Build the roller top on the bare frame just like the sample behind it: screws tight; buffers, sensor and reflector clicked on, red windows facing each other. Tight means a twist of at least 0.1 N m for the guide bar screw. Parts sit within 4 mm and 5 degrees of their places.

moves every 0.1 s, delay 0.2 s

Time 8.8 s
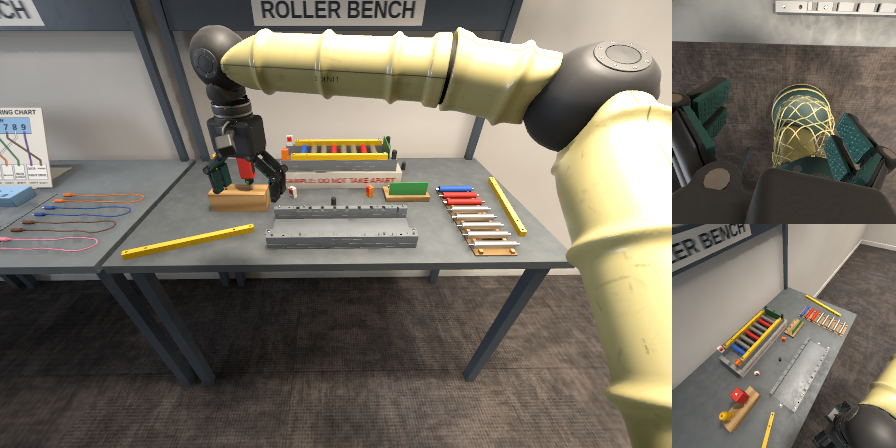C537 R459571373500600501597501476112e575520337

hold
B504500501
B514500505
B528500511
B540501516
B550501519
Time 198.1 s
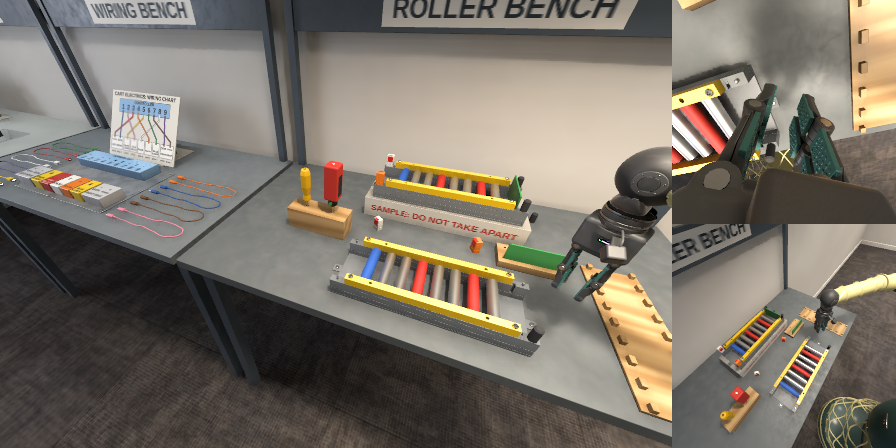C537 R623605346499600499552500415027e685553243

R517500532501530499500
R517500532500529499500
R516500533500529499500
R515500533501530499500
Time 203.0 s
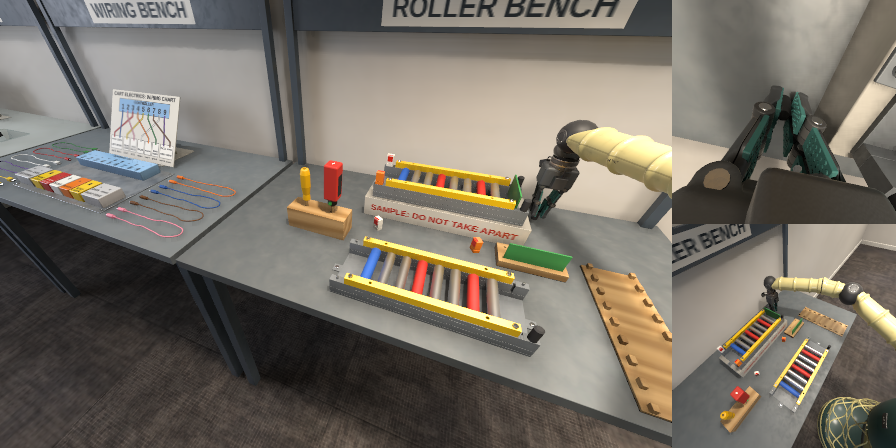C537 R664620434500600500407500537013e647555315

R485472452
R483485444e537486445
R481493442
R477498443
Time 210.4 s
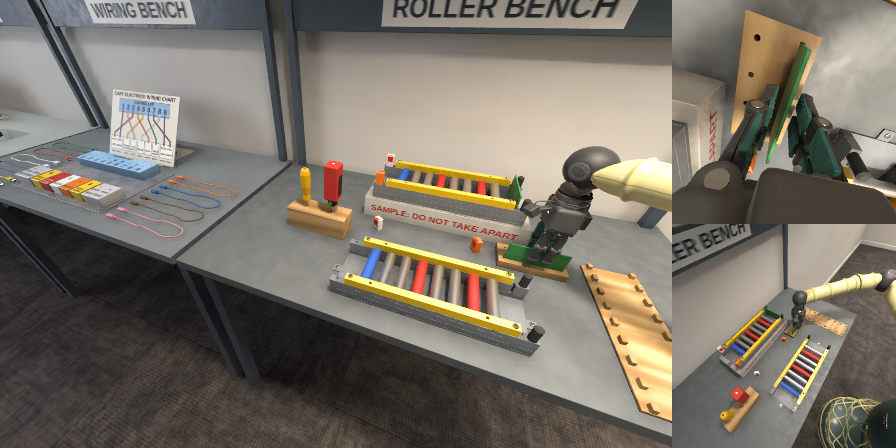C537 R632619381500600500464500407024e676550270

hold
R499499500
hold
R499497500
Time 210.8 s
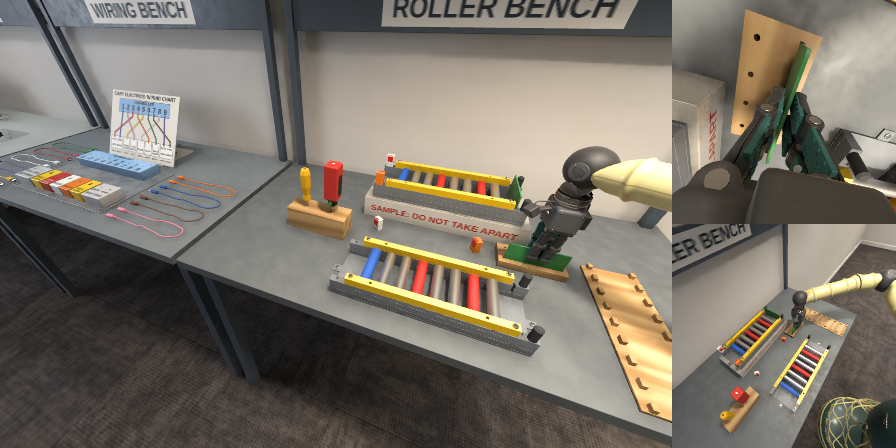C537 R632619381500600500464500407003e676550270

R499486500
R499473500500499500500
R496463496500492500500
R492459491499483500500
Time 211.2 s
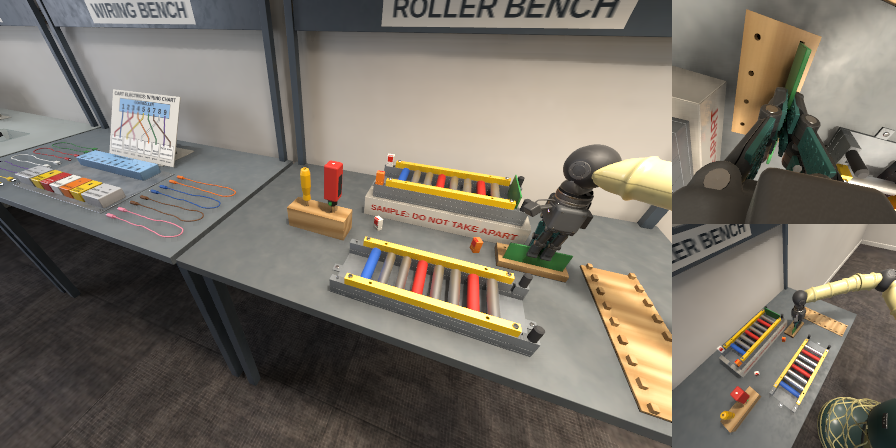C537 R632617381500600500464500407003e676549270

R488464486499476500500
R484473483500472500500
R482482480500470500500
R481486478499470500500
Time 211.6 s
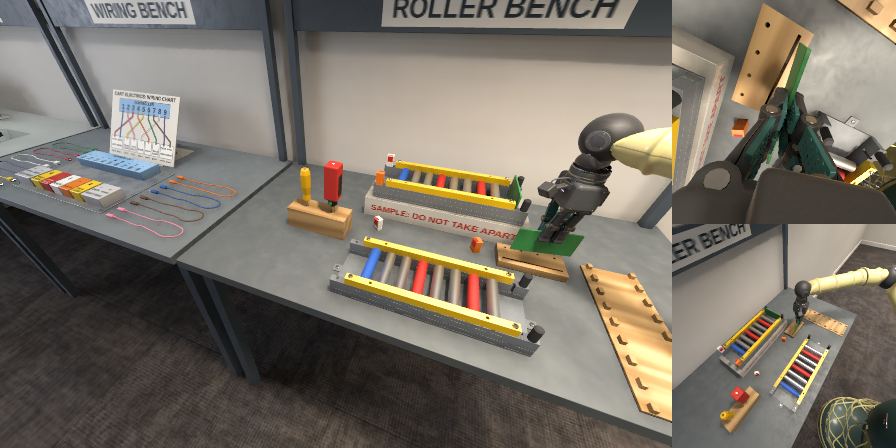C537 R629601378500600500486500401003e676544267

R479490476499470501500e504504491
R478494476499470501500
R478498475499471500500
R478499475499471500500
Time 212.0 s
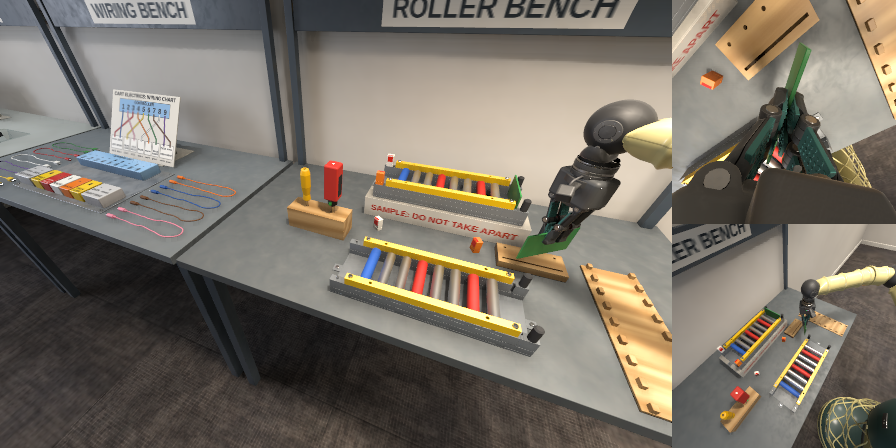C537 R621594368500600500530500405003e677543262

R478500475500470501500
R478500475500470501500
R478502474499470501500
R477504474499472501500
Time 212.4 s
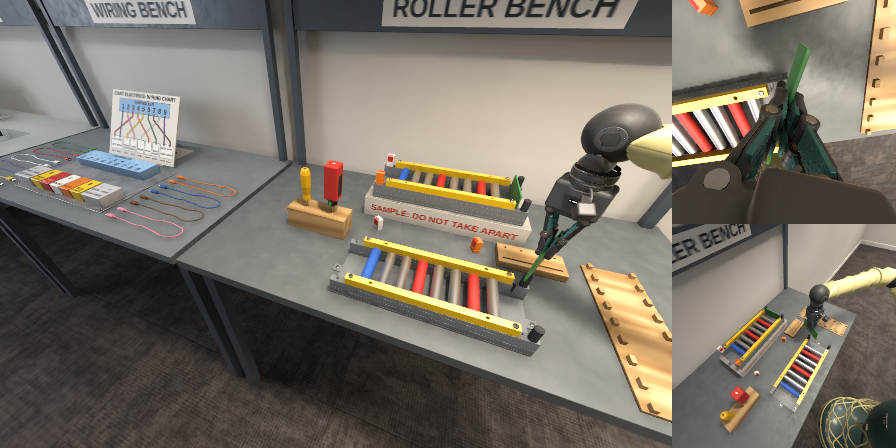C537 R612594358501600500568500427003e679544258

R478515476499480501500
R481525479499488500500e504512499
R489529487499494500500
R496525495
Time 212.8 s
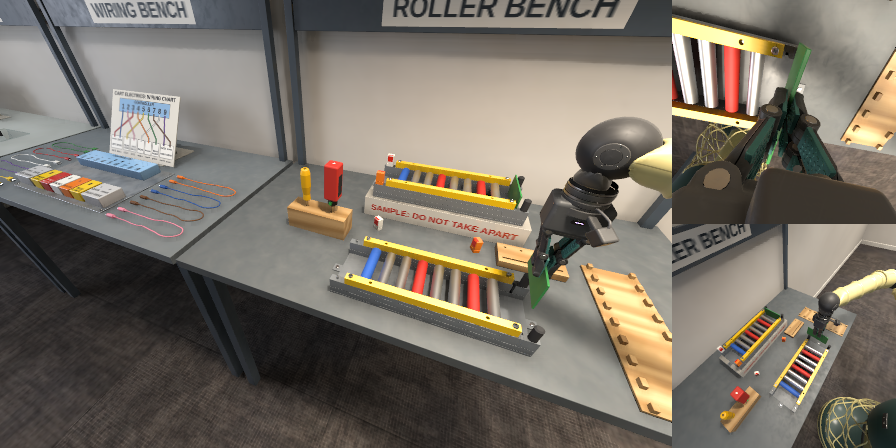C537 R603597347500600500591500459003e681546255

R499514499
hold
hold
hold
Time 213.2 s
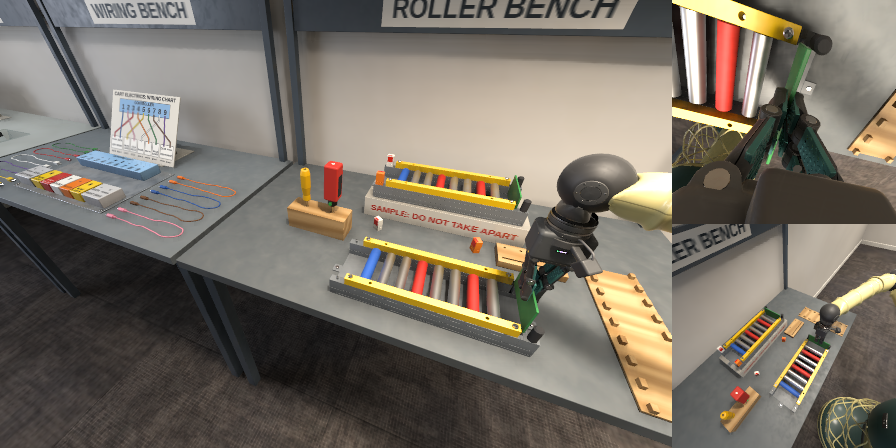C537 R600608343500600499593500464003e681550255

hold
R500501500
R500503500501500500500
R500505501
R500506501
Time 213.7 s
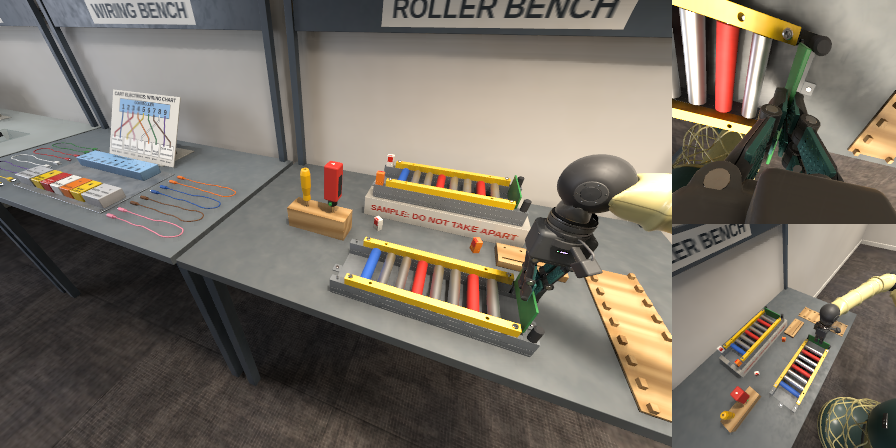C537 R600608343500600500593500463003e682550255

R500506501
R499505500
R499505500
R499505500
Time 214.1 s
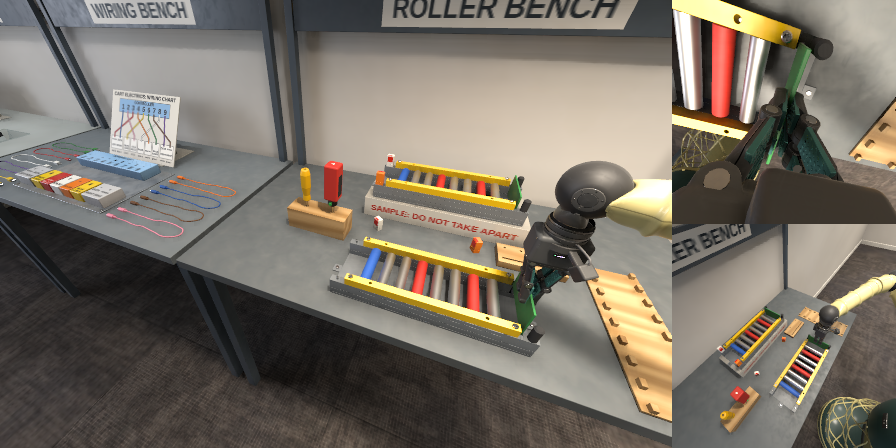C537 R601610344500600500593500463003e682551255

R500505500
R500505500
R499505500
R499505500
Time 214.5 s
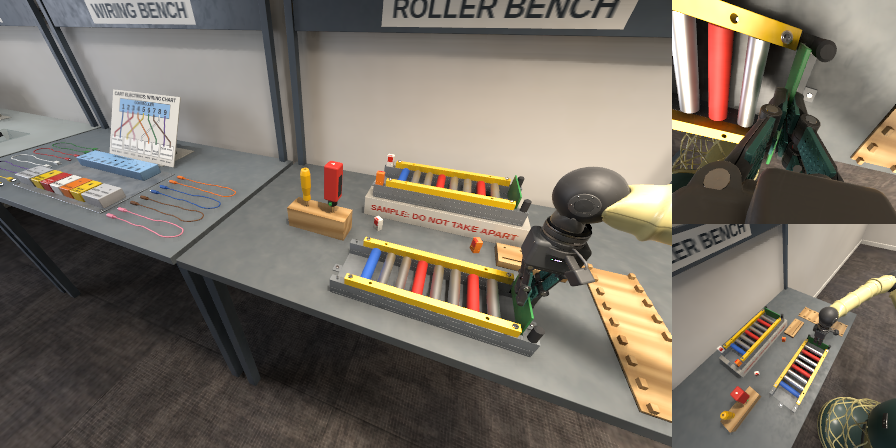C537 R601613344500600500593500463003e682552255

R499505500
R499505499
R499504499
hold
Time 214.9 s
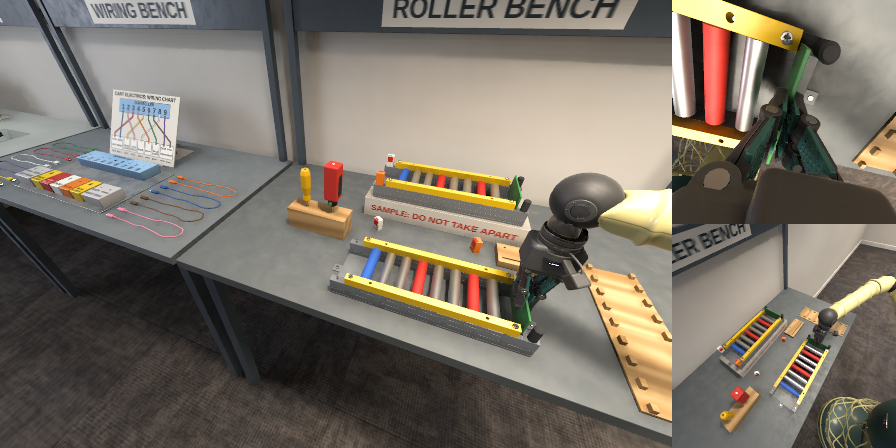C537 R600615344500600500593500463003e682553256

R500499500
hold
hold
hold
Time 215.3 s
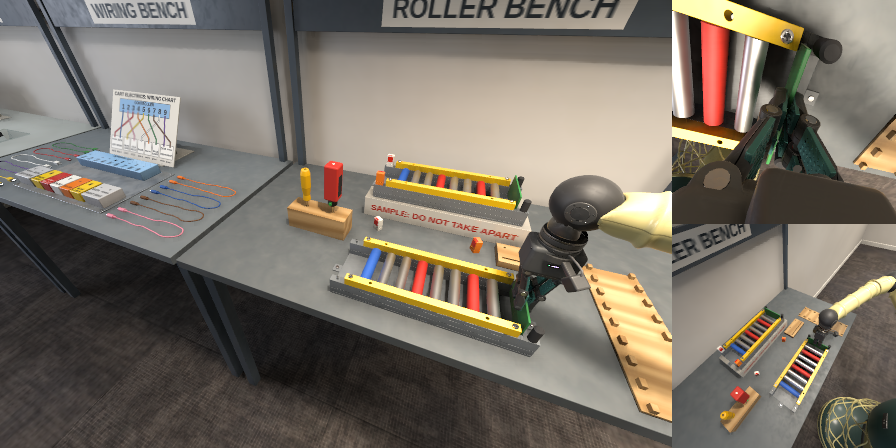C537 R601616344500600500593500463003e682553255

hold
hold
R499500500500500500530
hold
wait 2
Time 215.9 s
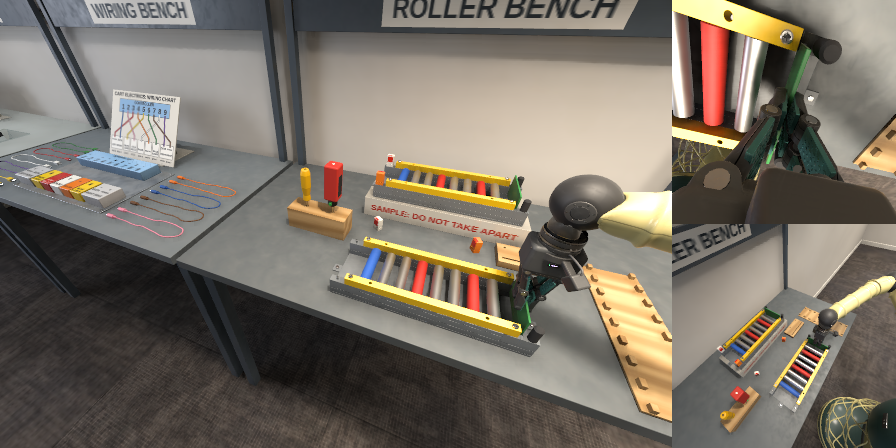C537 R600616344500600500593500463009e682553256

R500494500
R500484500
R500476508
R501473523500498500500
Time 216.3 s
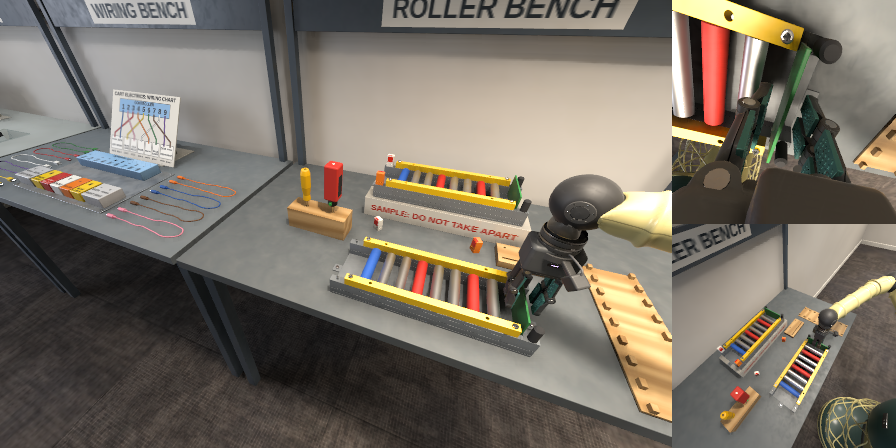C537 R600615344500600500593500463036e682553255

R503478540500495500500
R503486552500492500500
R504494557500489500500e484494540
R504498559500488500500e482498543
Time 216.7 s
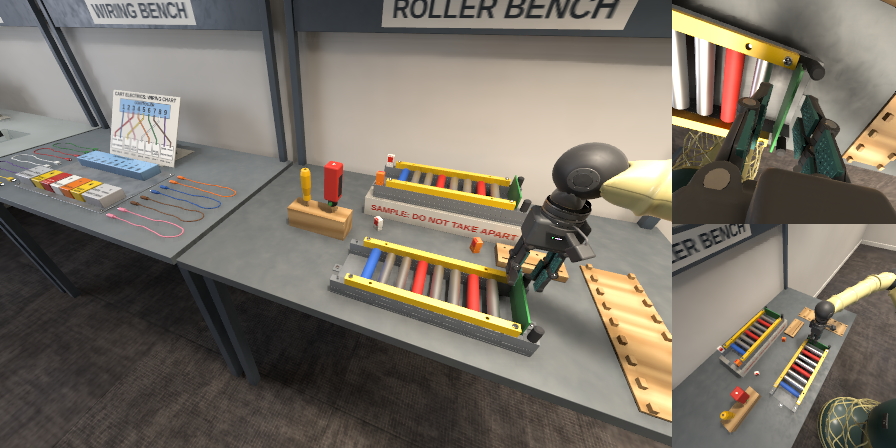C537 R601605353500600500594500467036e679548261

R504501559501488500500
R504504560501488499500
R504509556501489499500
R503515549501491500500
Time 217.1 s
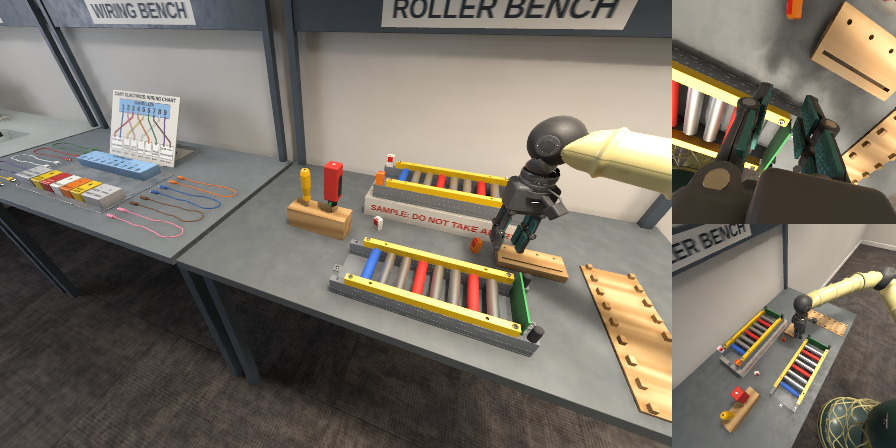C537 R603603378499600499599501483036e671546279

R503519535502494500500
R502521518
R501516506
R500509501
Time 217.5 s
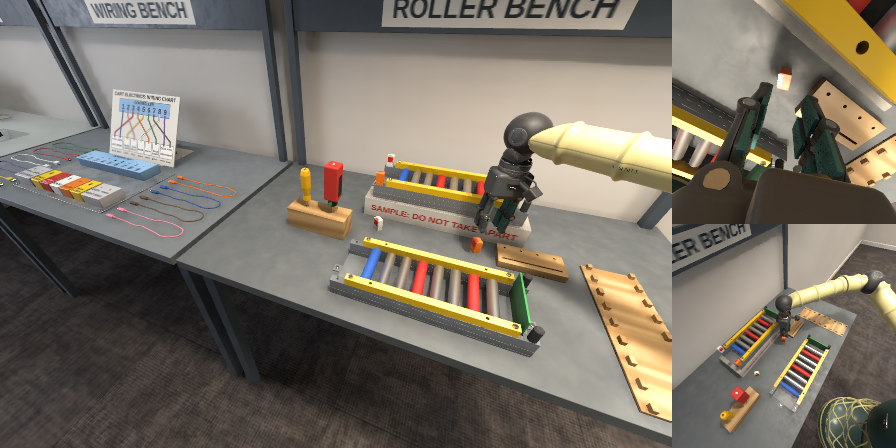C537 R604608398499600499600501496036e663547293

hold
hold
hold
R497506500500497500500
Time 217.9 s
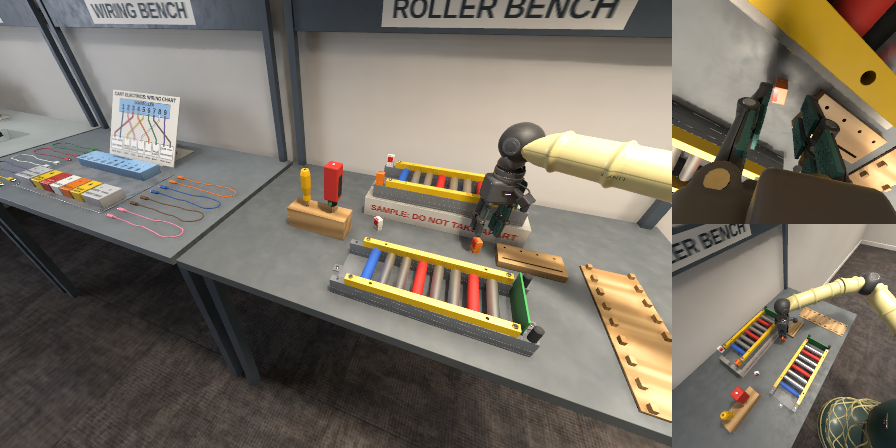C537 R605613400500600500600500497036e663549295

R496513501500495500500
R496519501499495500500
R497520501500496500500
R498518500
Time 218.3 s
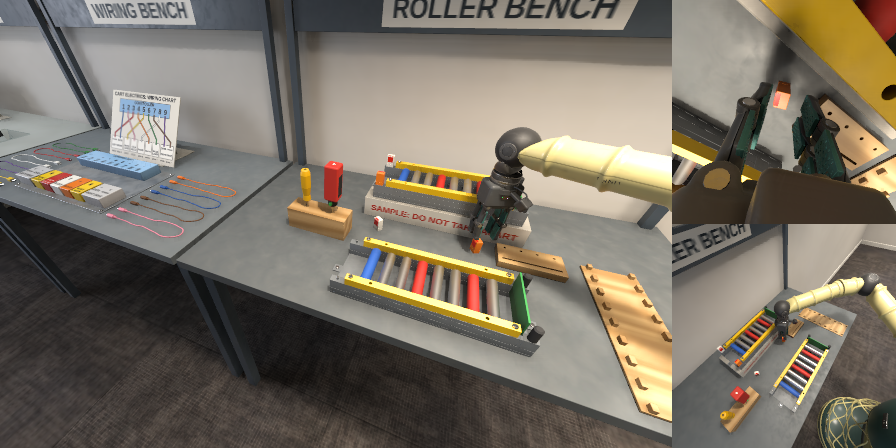C537 R604616400500600500600500501036e663550295

R499514499500499500500e501509502
R499508499e501507501
R499503500
hold
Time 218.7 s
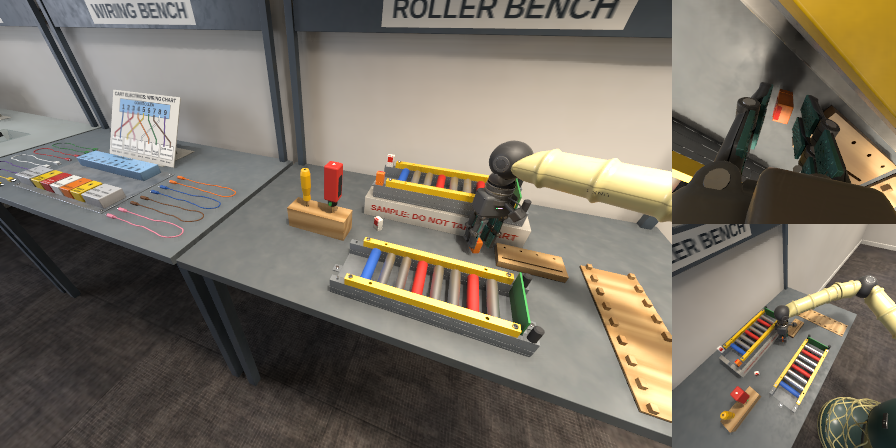C537 R603624400500600500600500505036e663554297

hold
hold
R500500500500500500464
hold
hold
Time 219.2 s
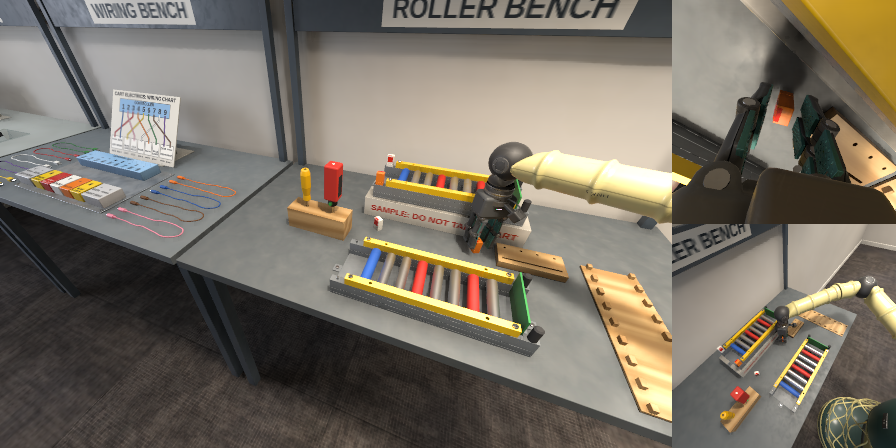C537 R603624400500600500600500504036e663554297

hold
R499497500
R499487500
R496474499500501499500
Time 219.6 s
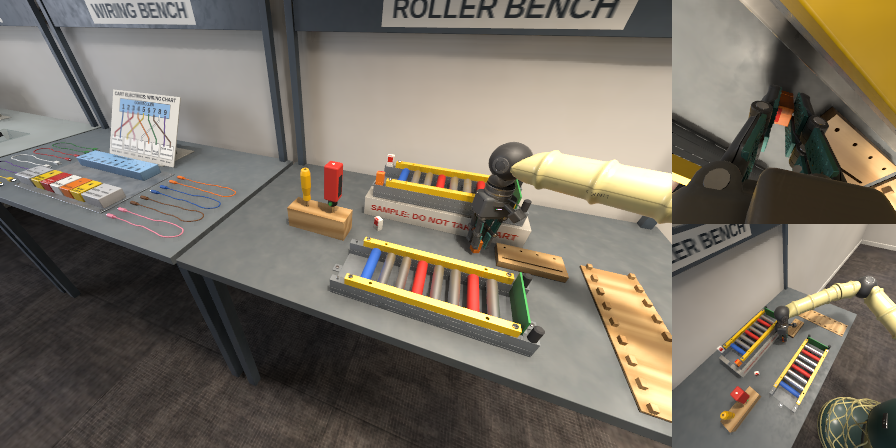C537 R603624400500600500600500505017e663554297

R487461495500507499500
R476455492500513500500
R466461488500520500500
R460473485499526500500
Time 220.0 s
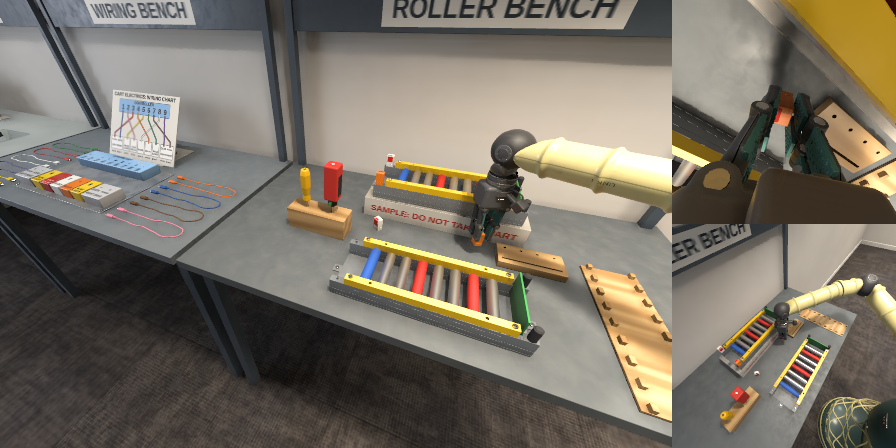C537 R601614399500600500600500500017e662550296

R456483484499529500500
R454490483500530500500
R453495483500529500500e486486510
R453497482500529500500e485488512
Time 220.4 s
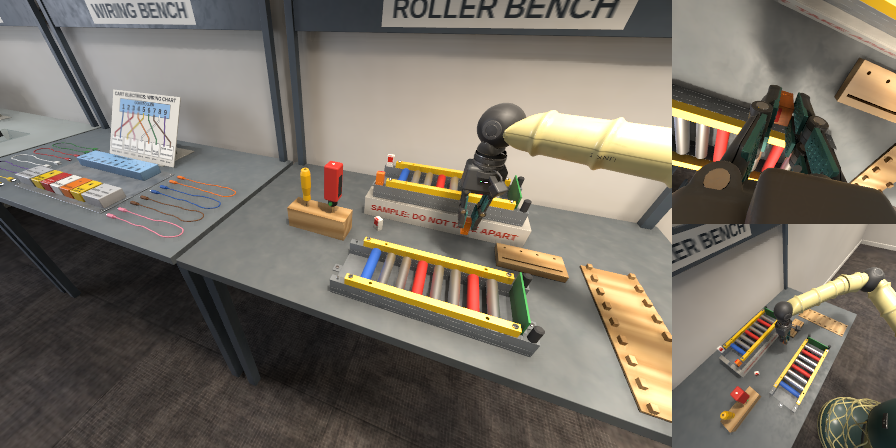C537 R585601393500600500594500465017e657540298

R453499483500529500500
R453499483500529501500
R453499482500530501500
R453499482500530500500
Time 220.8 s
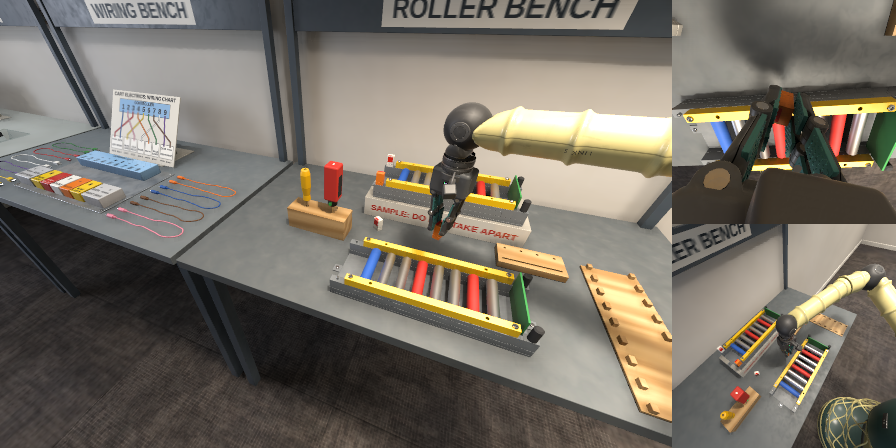C537 R565600386501600501570500429017e651533303

R453500482499529500500
R452500483500529500500
R453500483500529500500
R453500483500529501500
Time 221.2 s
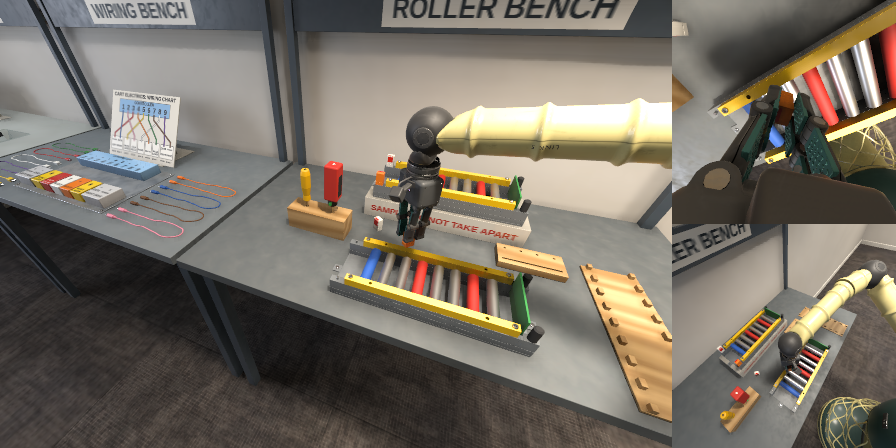C537 R544600378501600500533500406017e640525308

R452502482500530501500
R452503483500529500500
R452506483500523500500
R455510483500517500500
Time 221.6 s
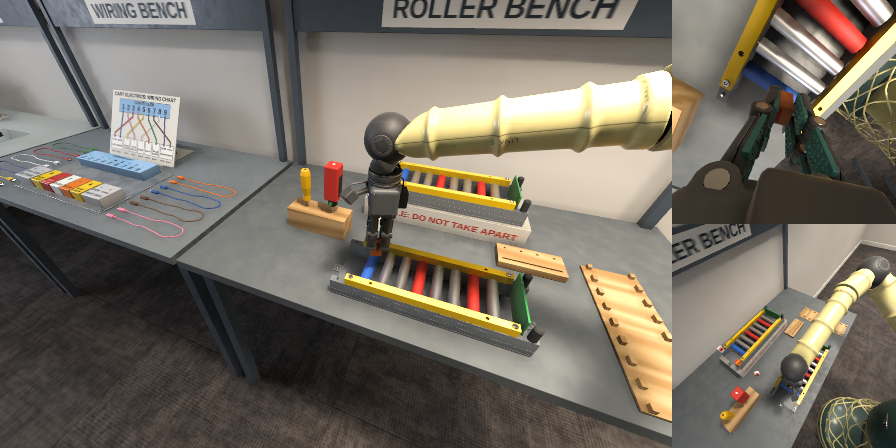C537 R524600370500600500489500401017e626516314

R468514487500509501500
R483516493500503501500
R494511498
hold
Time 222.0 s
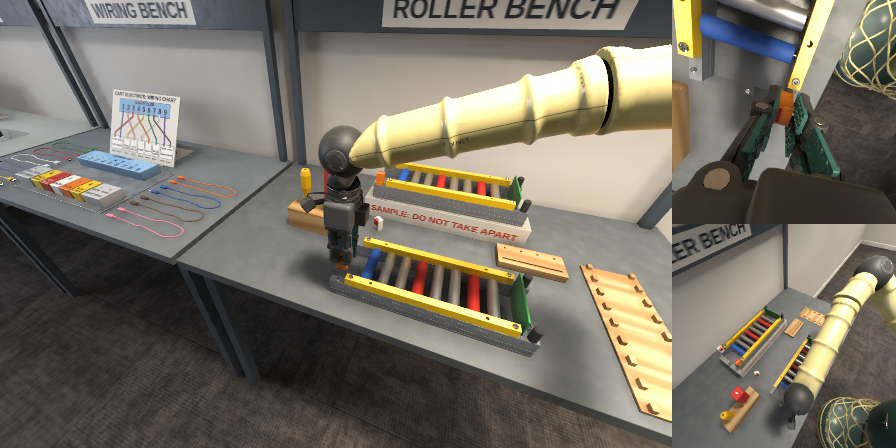C537 R506605363501600500464500407017e611510320

hold
hold
R500504500
R499509500501500500500
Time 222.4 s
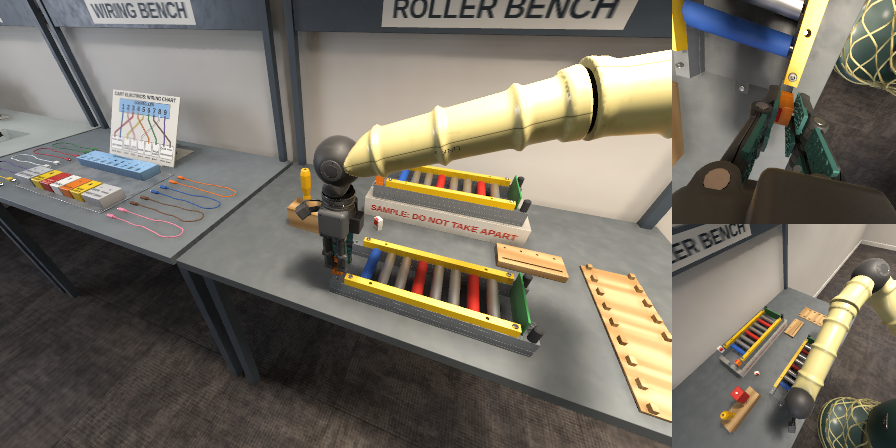C537 R504607363500600500463500407017e610512321

R499511499
R499510499
R500510499
R500510500
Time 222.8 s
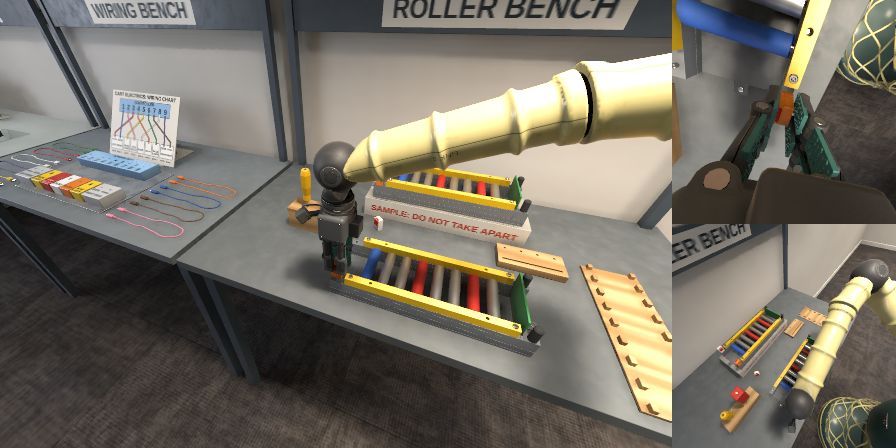C537 R504610363500600501464501407017e609512322

hold
R500502501
hold
hold
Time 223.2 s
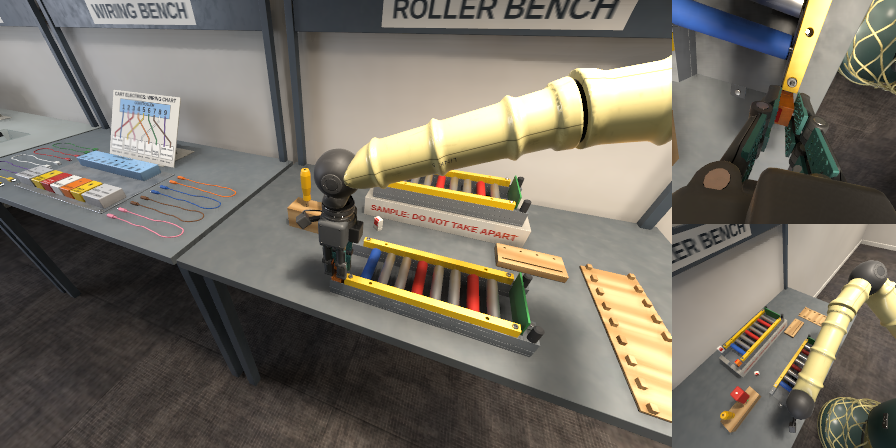C537 R504613363500600501463501407017e609513323

R500500500500500500500
hold
hold
hold
R499500501500500500519
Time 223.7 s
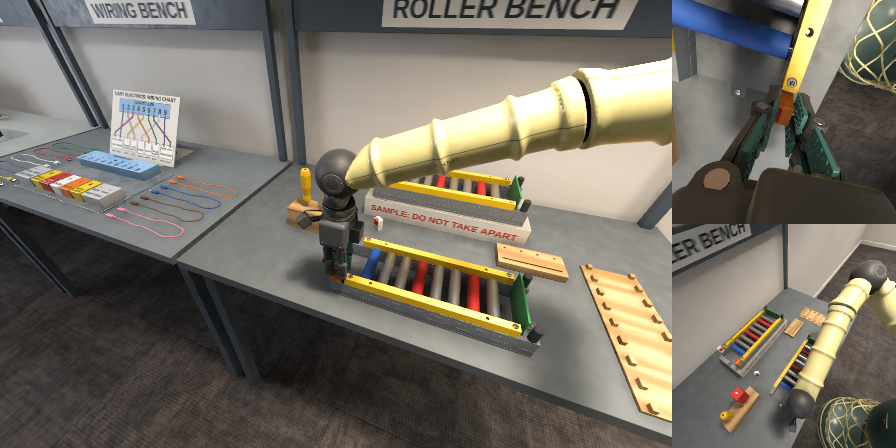C537 R504613362499600501463501407017e610513322

hold
hold
hold
R500496500499500499500
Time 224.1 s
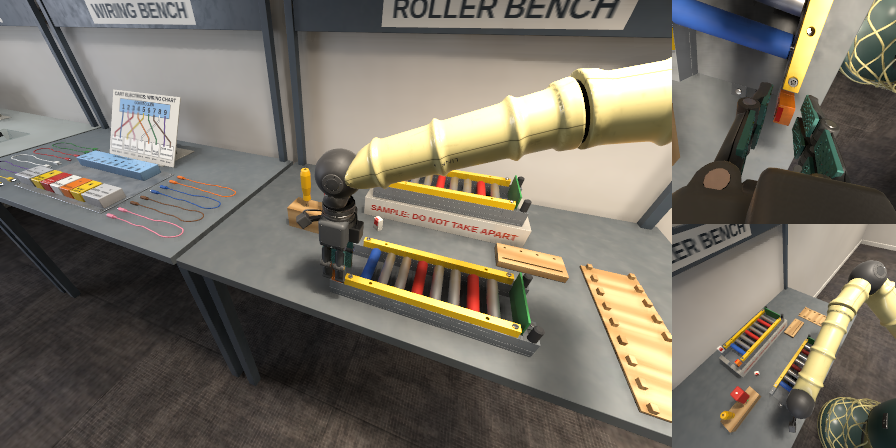C537 R504613363499600501463501407036e610513322

R500485500
R503475506500501499500
R510467519500504500500
R517467534500509500500
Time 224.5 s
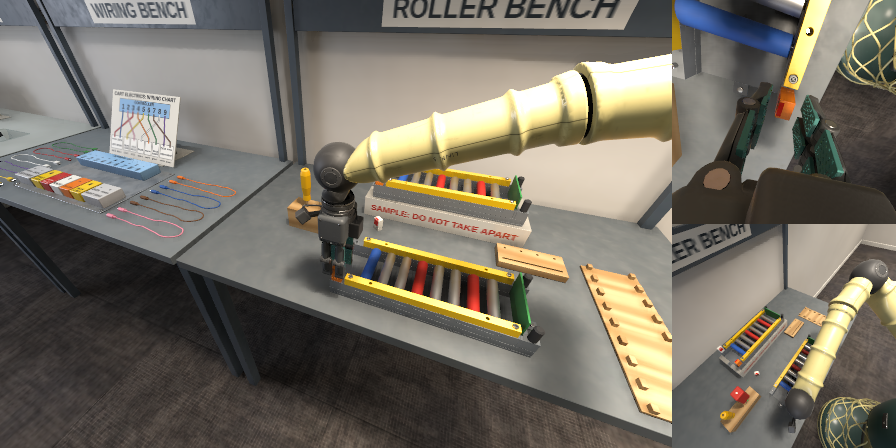C537 R504609363500600500463500407036e610512322

R523477546500514500500
R526487553500517500500
R527493555500518500500
R529498556500518499500
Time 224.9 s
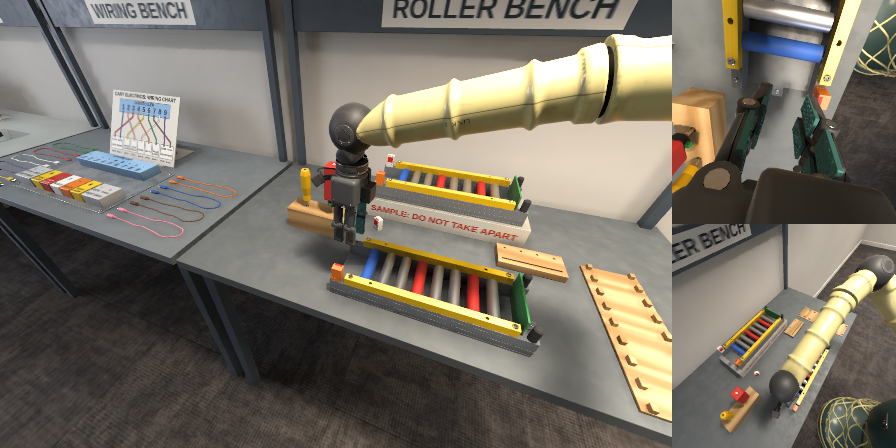C537 R512597379500600500449500414036e612510319

R528502556501519499500
R528506556501519499500
R528511555501518500500
R526519550501517500500
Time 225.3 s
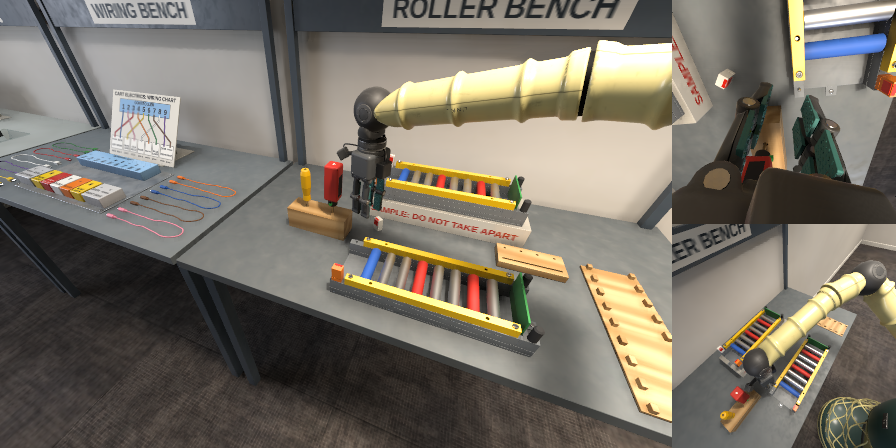C537 R524596403500600500428500431036e611514322

R521528541501513499500
R514533529501509499500
R506531514
R502522504
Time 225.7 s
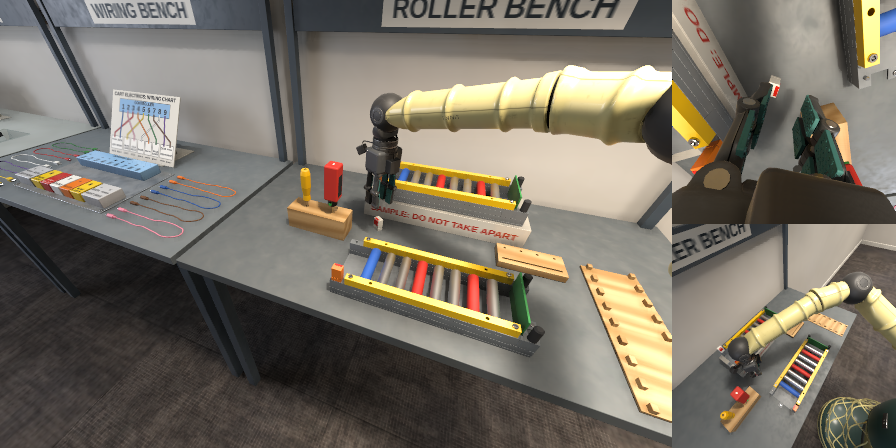C537 R534605422500600499414499448036e607522329

R500511500
hold
hold
hold
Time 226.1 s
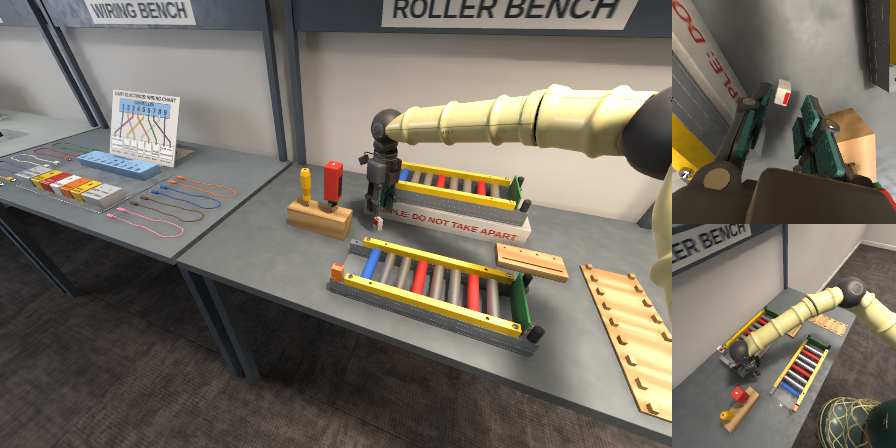C537 R535613425500600500413500450036e606527332

R501508500
R502516500500499500500
R502521500
R501521500
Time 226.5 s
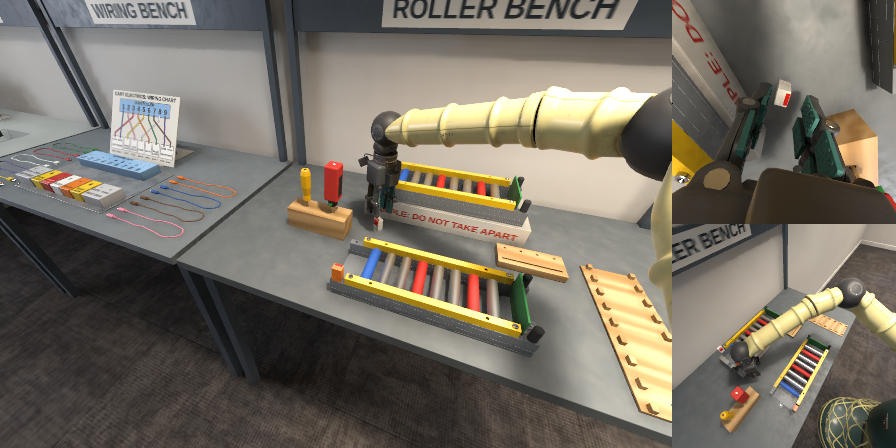C537 R536615425500600500413500450036e606528332

R500518500
R500514500
R500508500
hold
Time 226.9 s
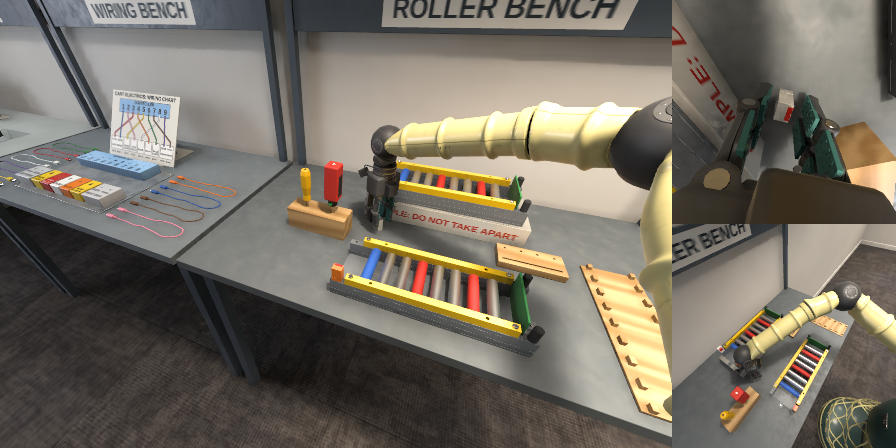C537 R536623425500600500414500450036e607532334

hold
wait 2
R500500499500500500464
hold
hold
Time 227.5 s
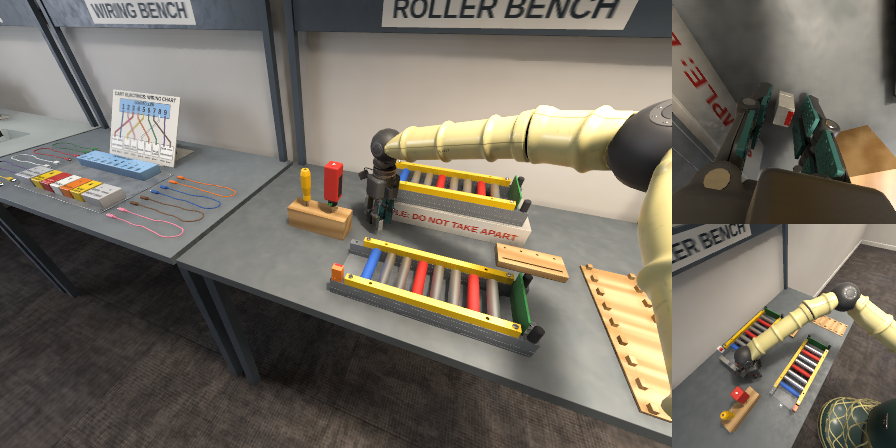C537 R536624425500600500414500450036e607533334

hold
hold
hold
R500493500
R499481500
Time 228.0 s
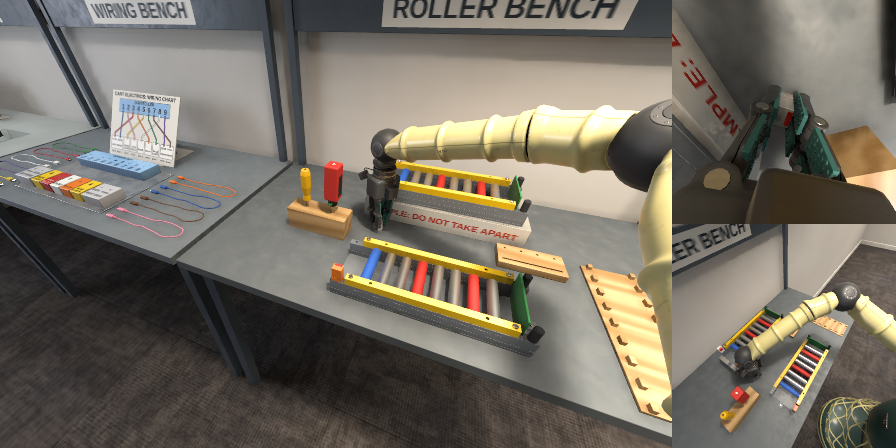C537 R536624425500600500414500450017e607533334

R498466498500495500500
R496453494500488500500
R490449485500482500500
R482453473500477500500
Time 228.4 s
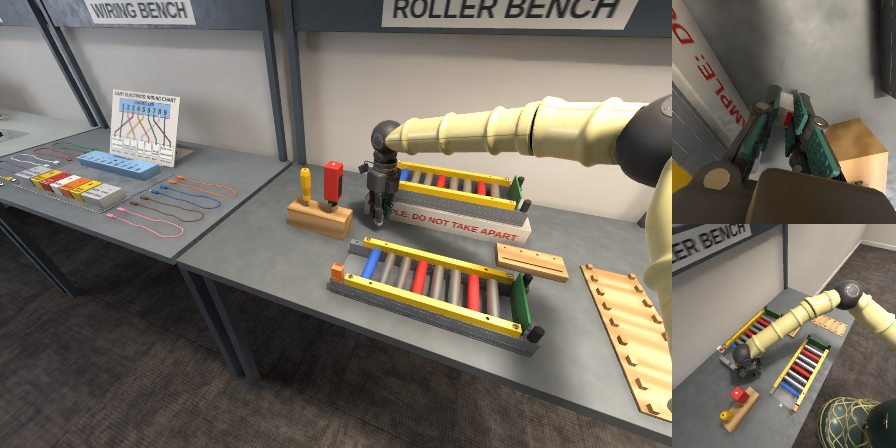C537 R536617425500600500415500447017e607530332

R474466462500475500500
R468483454499474500500
R468503453499476500500e502491494
R472518459499479500500
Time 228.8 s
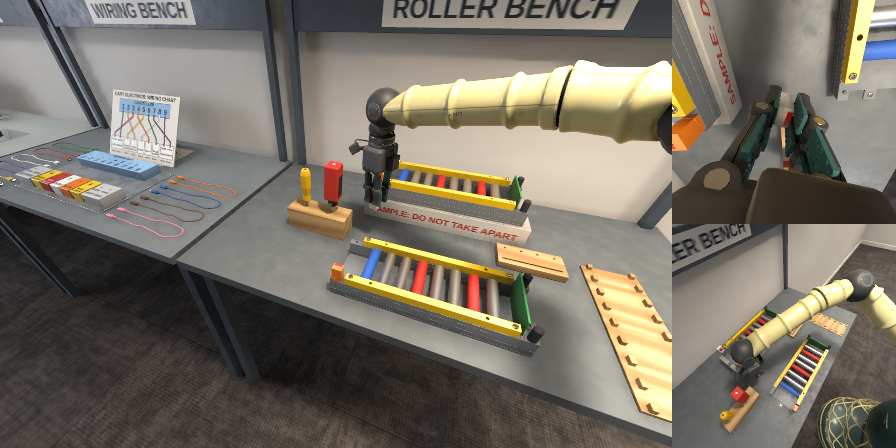C537 R529598414500600501436501423017e610520327

R480525470499485500500
R490526485499493500500
R497519495
R499509499
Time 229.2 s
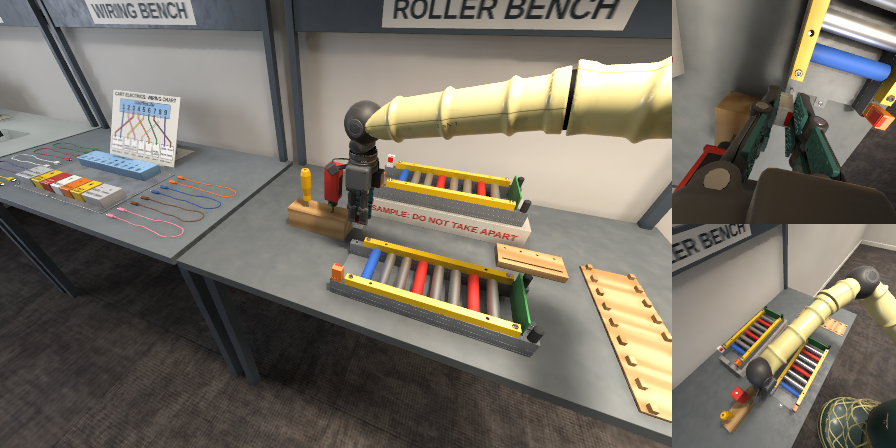C537 R518603397501600501462501408017e610519326

hold
hold
R501504499
R502509498499500501500
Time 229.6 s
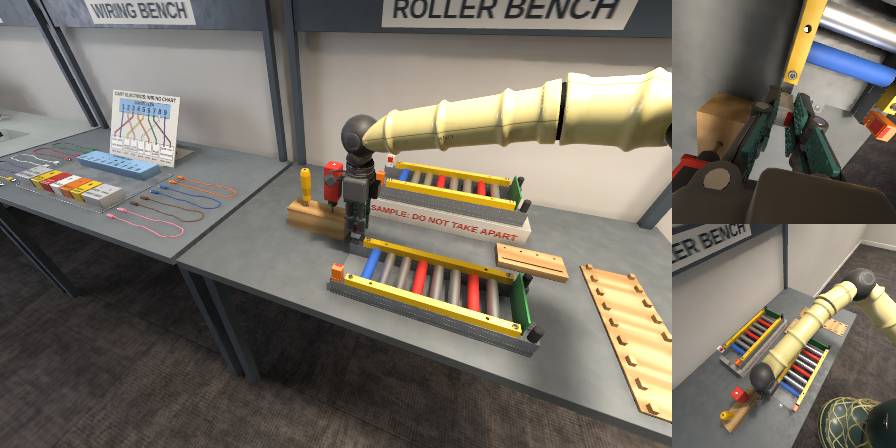C537 R517608396500600501463501407017e610521327

R502511499
R501510500
R500510500
R500509499
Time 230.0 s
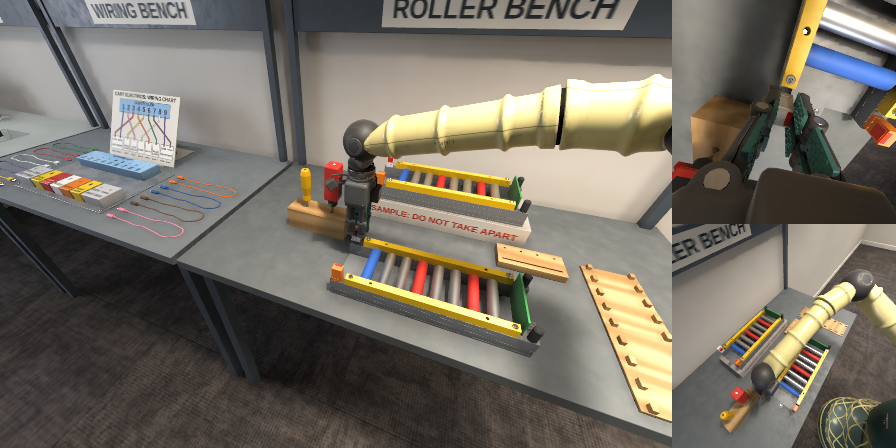C537 R517611395500600500463500407017e611523327

hold
R500503500
hold
hold
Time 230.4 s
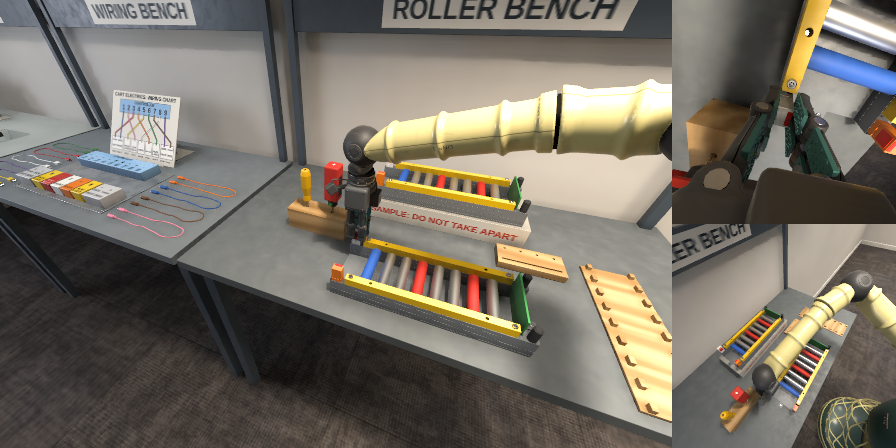C537 R518613395500600500463500407017e611523328

R500500500500500500500
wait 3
R500500500500500500540
R500500500500500500540
R500500500500500500540
